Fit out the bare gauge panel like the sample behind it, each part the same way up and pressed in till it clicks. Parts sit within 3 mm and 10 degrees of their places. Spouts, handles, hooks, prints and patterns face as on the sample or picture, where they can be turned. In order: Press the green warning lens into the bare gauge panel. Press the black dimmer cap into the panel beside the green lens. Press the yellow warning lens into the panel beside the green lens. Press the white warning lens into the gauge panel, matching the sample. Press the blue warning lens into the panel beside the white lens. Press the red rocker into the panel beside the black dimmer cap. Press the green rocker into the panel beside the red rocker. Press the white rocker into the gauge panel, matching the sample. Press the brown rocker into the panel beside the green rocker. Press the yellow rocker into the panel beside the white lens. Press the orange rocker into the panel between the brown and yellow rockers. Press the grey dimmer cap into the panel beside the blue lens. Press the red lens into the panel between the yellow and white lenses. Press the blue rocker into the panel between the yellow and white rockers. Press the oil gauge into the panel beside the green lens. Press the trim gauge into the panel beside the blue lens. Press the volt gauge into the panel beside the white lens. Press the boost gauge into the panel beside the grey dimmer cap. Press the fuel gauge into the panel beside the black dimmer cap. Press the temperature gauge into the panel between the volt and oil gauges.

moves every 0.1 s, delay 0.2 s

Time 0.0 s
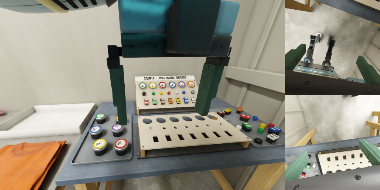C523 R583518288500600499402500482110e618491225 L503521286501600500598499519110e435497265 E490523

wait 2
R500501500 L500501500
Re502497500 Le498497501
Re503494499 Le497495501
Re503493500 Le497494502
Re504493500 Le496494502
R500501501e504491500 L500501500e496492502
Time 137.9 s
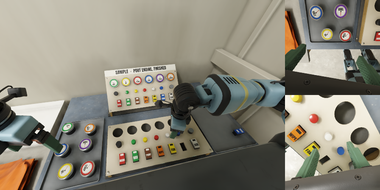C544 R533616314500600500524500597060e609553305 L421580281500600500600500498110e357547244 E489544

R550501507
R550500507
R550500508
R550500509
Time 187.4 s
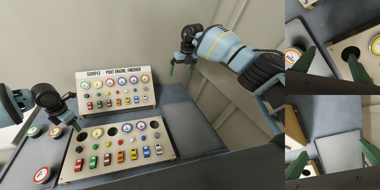C544 R551588387500600500598500518110e585543318 L406620321500600500589500455070e365546260 E489544

L451505500500498500500e491501482
L461511499500498500500
L473513500500498501500
L485516499
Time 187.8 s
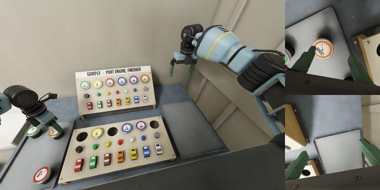C544 R551588387500600500598500518110e585544319 L384622320501600500591499458070e359547251 E489544

L495512500500499500500
L500506500
hold
hold
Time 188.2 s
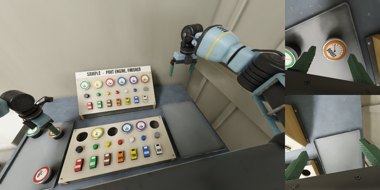C544 R551588387500600500598500518110e585543318 L379628320501600499591499459070e359549249 E489544

hold
hold
hold
L501500501
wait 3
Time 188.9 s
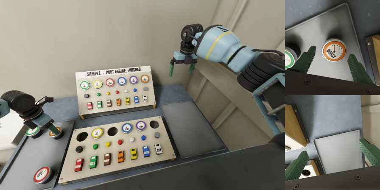C544 R551588387500600500598500518110e585543319 L379628320500600500591499459070e359550250 E489544

L501505499
L503510499
L503511499
L501508500
L500505500
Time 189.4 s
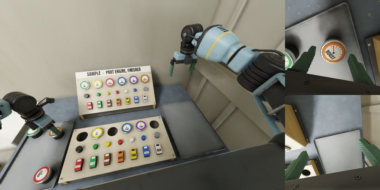C544 R551588387500600500598500518110e585543319 L379630320501600500591499459070e359550250 E489544

hold
hold
L500500500500500500472
hold
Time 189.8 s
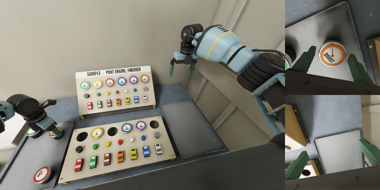C544 R551588387500600500598500518110e585543318 L380632320500600500591499459070e359551250 E489544

hold
hold
L500498500
L500489500
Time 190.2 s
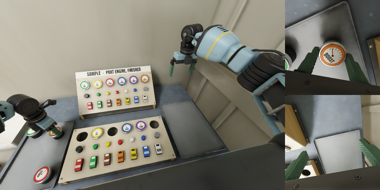C544 R551588387500600500598500518110e585543318 L380632320500600500591499459057e359551250 E489544

L500477501500499500500
L503465501500496500500
L509458501500493500500e498482497
L524465501500490500500e502483505
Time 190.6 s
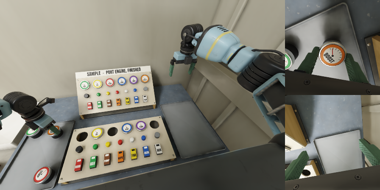C544 R551588387500600500598500518110e585543318 L380627320500600500592499460057e359550249 E489544

L540478502500488500500
L549488504500487500500
L552496504499486500500
L552500503499486500500
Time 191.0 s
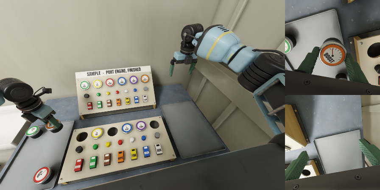C544 R551588387500600500598500518110e585543318 L390613321500600500596500473057e360543251 E489544

L552500504500486500500e519496528
L552499504500486500500e522495529
L552499504500486500500e524497529
L552501503500486500500e526500529
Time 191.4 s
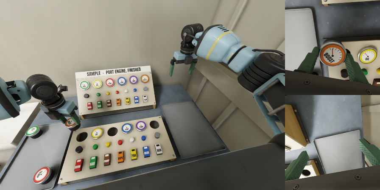C544 R551588387500600500598500518110e585543318 L413612322500600500600500494057e367543263 E489544

L552500504500486500500e528499529
L551499504500486500500e531499528
L551500504500485500500e533500527
L551499504500485500500e536500525
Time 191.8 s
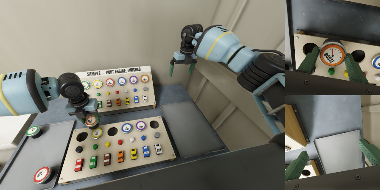C544 R551588387500600500598500518110e585543318 L436612324500600500599500515057e378542276 E489544

L552500504500486500500e538501524
L552499505501487500500e540500522
L552500504500486500500e542502519
L552499504500486500500e543502516
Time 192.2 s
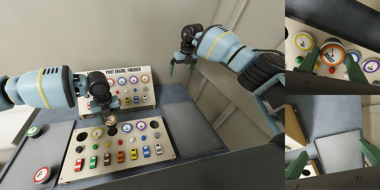C544 R551588387500600500598500518110e585543318 L459612326500600500593500537057e395542287 E489544

L552500504501486500500e545502514
L551502504500486500500e546504512
L551499505501486500500e547503508
L550500504501486500500e547503505
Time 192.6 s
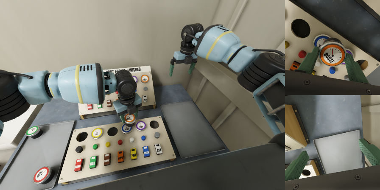C544 R551588387500600500598500518110e585543318 L482612328500600500583501556057e414543295 E489544

L547503503501487499500e546505502
L537509503500488499500e536508500
L525510503500490500500
L512511501500493500500
